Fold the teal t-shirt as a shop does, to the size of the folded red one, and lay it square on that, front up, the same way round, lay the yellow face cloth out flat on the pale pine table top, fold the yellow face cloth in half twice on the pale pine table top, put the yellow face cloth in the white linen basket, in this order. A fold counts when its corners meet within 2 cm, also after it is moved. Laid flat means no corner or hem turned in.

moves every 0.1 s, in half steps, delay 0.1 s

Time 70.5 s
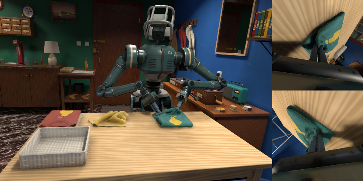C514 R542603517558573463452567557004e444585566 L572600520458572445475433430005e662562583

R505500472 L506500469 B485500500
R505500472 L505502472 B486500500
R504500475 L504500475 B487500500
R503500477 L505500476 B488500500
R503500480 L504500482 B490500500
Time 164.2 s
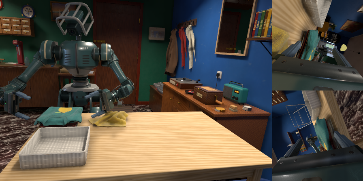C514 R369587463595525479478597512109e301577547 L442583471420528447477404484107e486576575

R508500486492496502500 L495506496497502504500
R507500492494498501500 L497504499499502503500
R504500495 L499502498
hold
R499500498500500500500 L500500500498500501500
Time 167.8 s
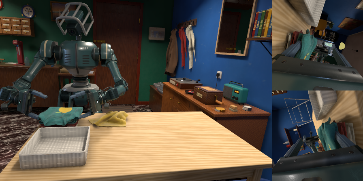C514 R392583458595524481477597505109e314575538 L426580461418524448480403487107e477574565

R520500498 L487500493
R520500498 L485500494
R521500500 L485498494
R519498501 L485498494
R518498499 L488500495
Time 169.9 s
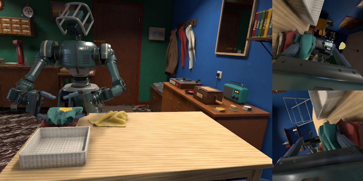C514 R402583457595524481477597505109e320575537 L419581458418524448480403487109e473574561

R491504500 L509504504
R491502500 L509502504
R488502500 L509502504
R488502500 L509502504
R488500500 L509502504
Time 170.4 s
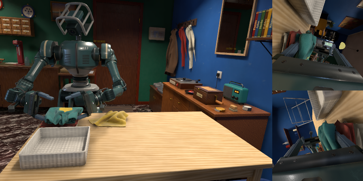C514 R399584457595524481477597505108e319575537 L422582459418524449480403487109e474574563

R488500500 L509502504
R491500500 L508500502
R496500500
L502500499
hold
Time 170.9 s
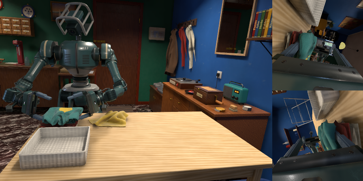C514 R397584457595524481477597505109e317575538 L424582460418524449480403487110e475574563

hold
hold
R500502500499502503500 L500500500501500497500
R500504500499502507497 L498502501503500494495
R502506499501500511500 L497504499506500490500
R505506497503498514493 L495506496507500487494
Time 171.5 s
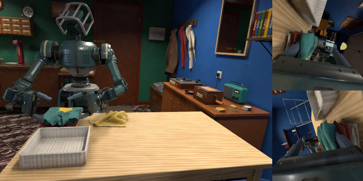C514 R397585457594527480473596505105e317575538 L424582460419528449477404485105e476574563

R506510499504498520500 L494510497509502483500
R509510500505496525493 L494510497513504479492e499480478
R509512500506496527500 L494512497514504476500e499474473
R508514498506496531492 L494514497516504475493e500468470
R506514499506496531500 L496514497517504472500e497466470
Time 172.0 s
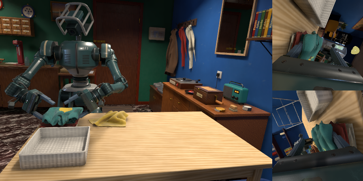C514 R399588457585550485450586508084e317567531 L422585459425550456457413475084e476567557

R504514500506496531493 L495514498517504472492
R504514500504496532500 L495516498515504473500
R503514501503498530492 L497516499514504472492
R501514502505498529500 L500514500514504472500
R500514500505496529494 L500512500515504473494
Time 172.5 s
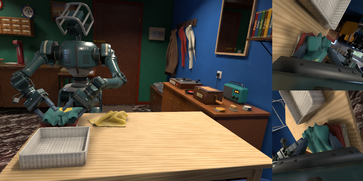C514 R400592457567573490427568510068e321559524 L421589458440574468435432465068e473558549

R500512500503496530500 L503512501513504474500
R498510501504496528496 L503510501511504475496
R498508501503498521500e526484490 L501510502510502481500
R498506501503498517500 L499506503508502486500
R500506500501498511497 L503506501506502490500
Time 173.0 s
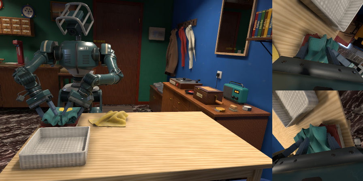C514 R400595457549587495413549509059e329553520 L421592459456587478422451461058e468551543

R500502500499500507500 L502502499503502494500
R498502501
R496498500 L503498501
R490498499 L508498502
R487498498 L513500502
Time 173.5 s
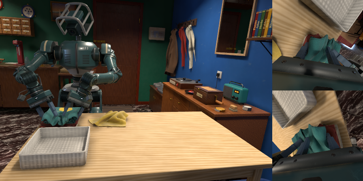C514 R399595457546589494412546509056e329552520 L422592459458589480421454461058e467549542

R487500498 L513500502
R487498498 L511498503
R490498499 L508498502
R495500498 L505498502
hold
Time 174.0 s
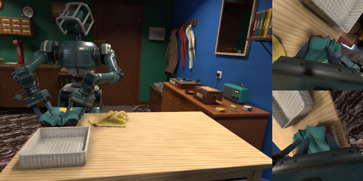C514 R396595457546588494412547509056e327552520 L425592460458588480421453461058e469550543

R500500500 L502500499
hold
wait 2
R497498499 L503498501
R492496498 L508494502
R487492498 L517490502
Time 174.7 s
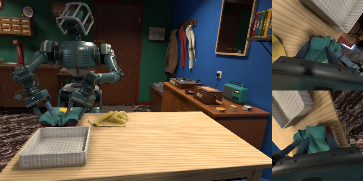C514 R396595457546589494412547509056e327552520 L425592460458588480421453461058e469549543

R485486497 L523484503
R480480497 L524474507
R479474500 L528466509
R483470503 L528464514
R484468504 L528464514
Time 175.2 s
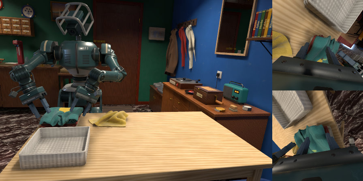C514 R391589456546588494412547509056e322550520 L432585462458588479421453461058e476547545

R483468507 L528470517500500500500
R481468506 L529474516498500501500
R479470507502498499500 L533480518497500504500
R482472508501498497500 L536482519498500505500
R479476512501500497500 L538486520498500505500
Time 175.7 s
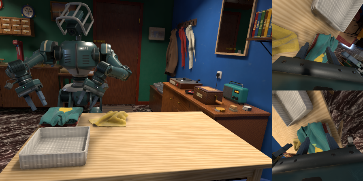C514 R386581458547588495412547509056e318548520 L440578466457588478421452461058e483547549

R477478513500500496500 L537486521497500504500
R479480512 L534490520497500504500
R483484510501498497500 L528494517498500505500e521510521
R490490508 L520498512e512508514
R493494504 L513498507e507504508
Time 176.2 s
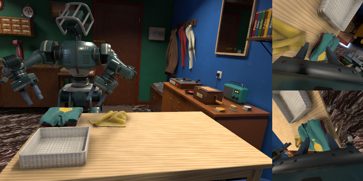C514 R381575461549587495413549508056e311548521 L449575471453585476424447462058e491548555

hold
hold
hold
R504500500500500500505 L500500500
R510500501499500503500
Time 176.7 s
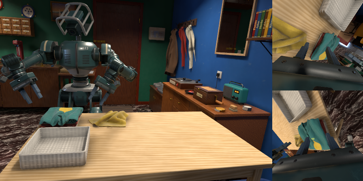C514 R380575461550587495414550508056e310548522 L451574472453585476424447462058e492549556

R517500502497498506500
R526502502494496510500
R532504500492496514500
R539506501490496515500e536498491
R543508499488494516500
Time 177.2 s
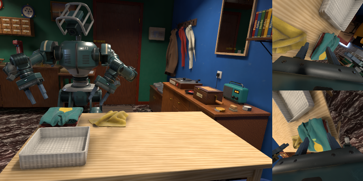C514 R388575461541591491409541502061e317547519 L451574472453585476424447462058e492549556

R543512499489494517500
R539514496489494517500
R537514497487494518500
R537516496487494518500
R536516494489496517500
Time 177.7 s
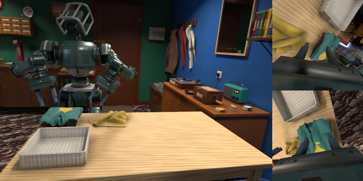C514 R399579461526595483403525493061e328544517 L451574472453585476424447462058e492549556

R533518493489494517500
R531522494489494517500
R530528492489494517500
R529534491489492517500
R524538489488492516500
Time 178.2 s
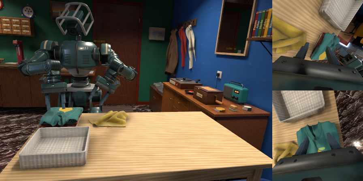C514 R407586459511596474401507485061e341542517 L451574472453585476424447462058e492549556

R517542489489494513500
R509540491495496507500
R504534491
R501524493
R500516496499500498505
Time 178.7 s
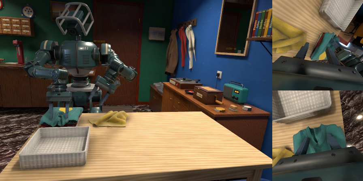C514 R410596456506595470402500482061e347543518 L451574472453585476424447462058e492549556

hold
R500502500
hold
R500502500501500502506
hold
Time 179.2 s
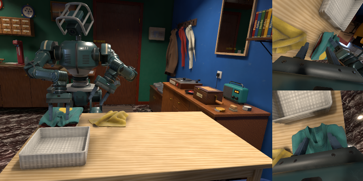C514 R410597456506595470402501482070e347544518 L451574472453585476424447462058e492549556

R500500500500500500505
hold
R500502500500500500506
hold
R500500500500500500505
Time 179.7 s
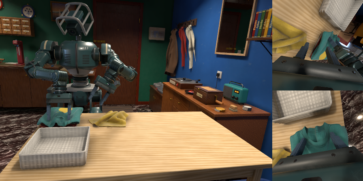C514 R410597456506595470402500482082e347544518 L451574472453585476424447462058e492549556

hold
R499500498500500500506
hold
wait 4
R501502502
R501502502500502500495
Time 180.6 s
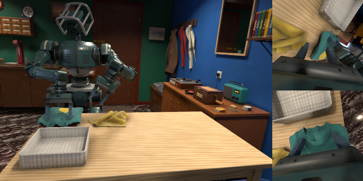C514 R410597456506595470402500482093e347544518 L451574472453585476424447462058e492549556

R500504504
R499504507500500500496
R498502508
R498502508500500500497
R500502509
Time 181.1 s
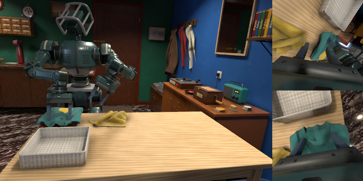C514 R409597457506595470402500482083e345545518 L451574472453585476424447462058e492549556

R500502509500500500497
R499502507
hold
hold
R501500502
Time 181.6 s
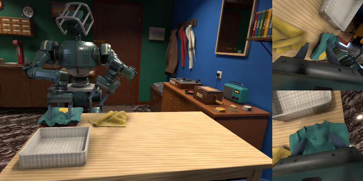C514 R409597459506595469402500482080e344545518 L451574472453585476424447462058e492549556

R499496503
R499490503500500500503
R498482501
R499472503e499498498
R500464504500500500497e498492497
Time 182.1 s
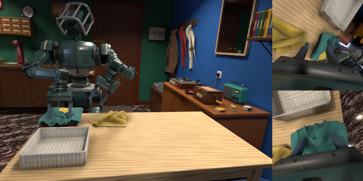C514 R409594459506595469402500482083e344544518 L451574472453585476424447462058e492549556

R499460507500500500494e494484494
R495458507503500501500e494482494
R493458508505500502496
R491460509505500502500
R487460510505500502496
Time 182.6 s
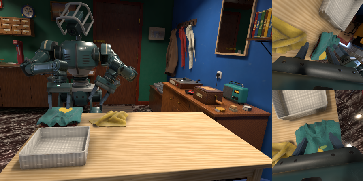C514 R408582462505596472402500482073e342540516 L451574472453585476424447462058e492549556

R481462511505500502500
R476462511506500499495
R475462512506500499500
R473464513505500502497
R474470510505500502500
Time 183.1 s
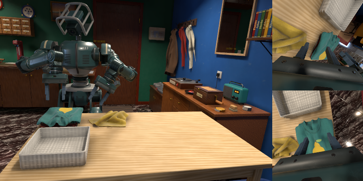C514 R402572465505597477402500482061e336536515 L451574472453585476424447462058e492549556

R477476508
R485484506503500501500
R490490503
R497496502
hold
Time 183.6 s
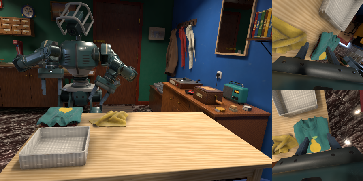C514 R398567466504598479402500482061e333534515 L451574472453585476424447462058e492549556

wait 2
B500501500
B501503500
B503507500
B504510500
B505514500
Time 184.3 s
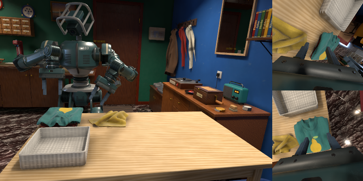C514 R399567466504598479402500482061e335534514 L452574472453585476424447462058e494549556

B506517500
B507520500
B508523500
B510526499
B511528499
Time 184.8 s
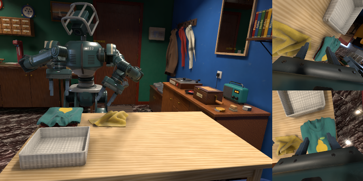C514 R409567464504598479402500482061e345534513 L462574470453585476424447462058e504549554

B511530500
B512532500
B513534500
B513536499
B513537499
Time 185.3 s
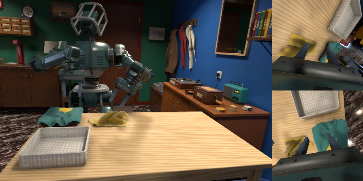C514 R429567460504598479402500483061e367534509 L482574466453585476424447462058e526549550

B514537500
B514538500
B514538500
B514538499
B514538499
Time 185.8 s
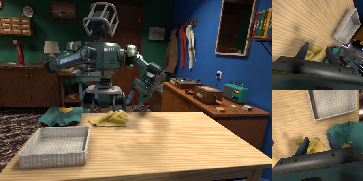C514 R451567456504598479402500483061e389534505 L504574462453585476424447463058e548549545

B514537500
B513536500
B513535500
B512533499
B512531500
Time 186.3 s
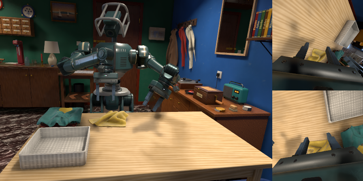C514 R472567453504598479401500483061e409534501 L525574458453585477424447463058e568549542

B511529500
B510527500
B509524499
B508521499
B506518500
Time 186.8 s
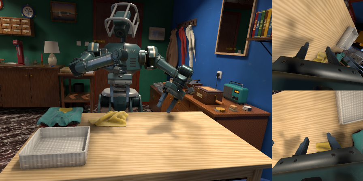C514 R487567450504598479401500483061e424534498 L540574455453585477424447463058e583549538

B505515500
B504511500
B503508500
hold
hold
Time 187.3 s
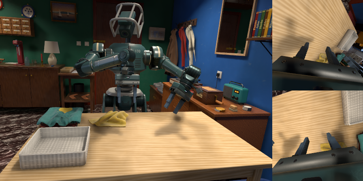C514 R494568448504598479401500483061e430534497 L547574454453585477424447463058e589549538

hold
hold
hold
R495500503500500500474 L495500503500502500477
R489500509500502500500 L487500505499504498500
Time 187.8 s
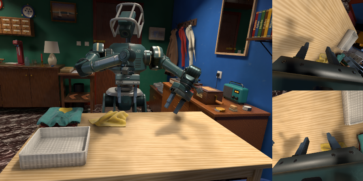C514 R494567448504598479401500483061e429534497 L547574454453585477424447463056e589549538

R479502516503504501500 L477500508500508496500
R470502524504506500500 L467500511501512493500
R457504531504508500500e447500504 L454502516499516489500
R448506538504510500500e437494506 L445504521499520489500
R442508544506512499500e430492509 L436506524499524487500
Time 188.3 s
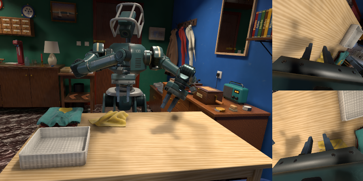C514 R485568455503598481401501488035e418535498 L538575457456588481417452472035e586549535

R438514546507514501500e428496515 L432508526498526485500
R438518546507514501500e432494517 L432510526498526485500
R441522546509514500500e434494521 L436510524498528485500
R443524546509514500500 L436514524500528484500
R445526542507514501500 L439516522500528484500
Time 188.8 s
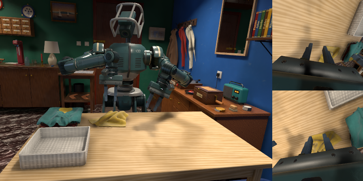C514 R470572466501599486400501500035e402534502 L521577463465593489407464492035e579548531

R449530540507514501500 L442518523498528485500
R451530539507514501500 L444518522498526485500
R454532537507514501500 L448520522498526485500
R458534535507514501500 L450522521498528485500
R461536533507512501500 L452524520498528485500
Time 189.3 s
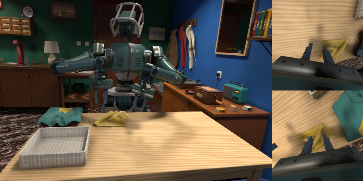C514 R455581478499600493401500515035e386538511 L504583470479598496404480520035e566547524

R463538532506510499500 L453526519500528484500
R465546531504510500500 L457532517501526486500
R468554529504508500500 L460536518499526487500
R472556525504506500500 L468542516498526488500e459514496
R477554520 L471546514499524489500
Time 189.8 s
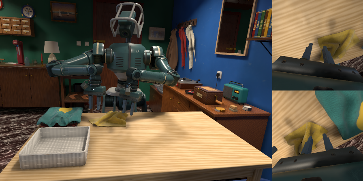C514 R446592486500600498403500523035e379541518 L493590474491600500410492542035e556546521

R484546516502504499500 L478542510500518491500
R488536511 L485532506501512493500
R492524507500502500500 L490522503500508496500
R496514505 L493514504499506498500
R499506503
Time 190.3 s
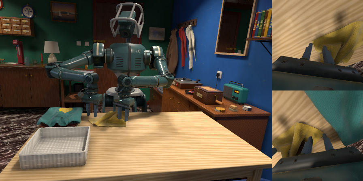C514 R442604490500600500404500527035e375544524 L487601477500600500417500556035e548549521

hold
hold
R499502498 L500502500
R499506498 L500508500
R502512499 L498516501
R502516499502500499500 L497522502
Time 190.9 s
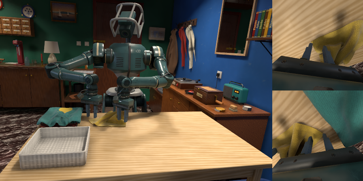C514 R442605490500600500404500527035e375545524 L487602477500600500418500557035e548550521

R502518499 L496524500
R502516499 L497522499
R502514499 L498520501
R501512502 L498514501
R501508502 L500508500
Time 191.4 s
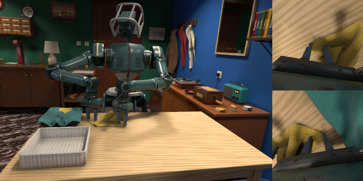C514 R442609490500600500404500527035e375546524 L487608477500600500418500557035e547552522

R500508500
L500506500502500499500
hold
hold
hold
